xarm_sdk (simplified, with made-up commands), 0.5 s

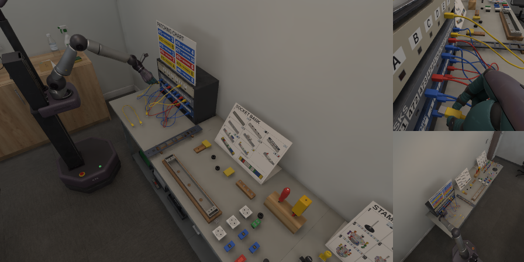R 700 -236 957, 58 -5 -81, -9 -100 0, 2, tips 16 34 124, 16 58 125, 7 44 63, -10 42 57, -22 41 51. Base. Camera 161 -1588 1842, 40 59 -70, 84 -55 2
arm.set_servo_cartesian([700.3, -235.5, 957.4, 180.0, -35.9, -5.3])
arm.set_gripper_position(18)
arm.move_thumb(16.2, 34.3, 124.2)
arm.move_index(15.8, 58.3, 125.5)
arm.move_middle(6.6, 44.5, 63.5)
arm.move_ring(-9.9, 42.5, 56.5)
arm.move_little(-22.2, 41.4, 51.2)
base.move(0.0, 0.0, 0.0)

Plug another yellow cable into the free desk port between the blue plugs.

arm.set_servo_cartesian([725.4, -233.4, 941.7, 179.9, -36.4, -3.6])
arm.set_gripper_position(2)
arm.move_thumb(16.2, 40.4, 123.1)
arm.move_index(16.7, 51.2, 123.6)
arm.move_middle(6.6, 45.3, 63.8)
arm.move_ring(-9.9, 42.3, 57.0)
arm.move_little(-21.2, 41.4, 52.1)
base.move(0.1, 0.0, 0.0)
